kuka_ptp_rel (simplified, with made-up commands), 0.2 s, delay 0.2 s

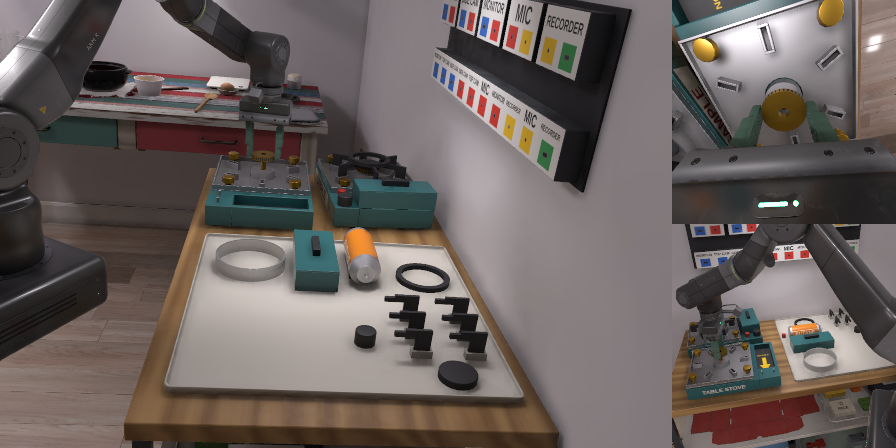R joints 3 53 62 0 64 156, 676 -102 110, 0 -1 -100, -36 93 0, 53. Torso joints 439. Base. Camera -517 -817 532, 85 37 -39, 43 -90 10

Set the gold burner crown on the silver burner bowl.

PTP_REL {A1 0.05, A2 -0.06, A3 0.07, A4 0.00, A5 0.00, A6 -0.05}
GRIP(42.9)
